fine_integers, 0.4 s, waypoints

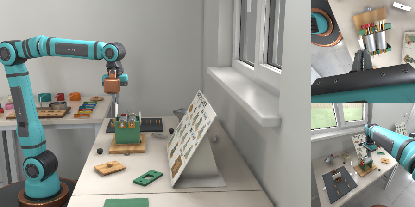R 512 -38 204, 0 0 -100, 97 26 0, 4. Camera 1094 -1551 586, -25 94 -24, 97 25 -2
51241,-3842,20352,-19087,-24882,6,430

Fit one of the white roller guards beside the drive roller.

51441,-4480,19312,-19025,-25025,-10,0
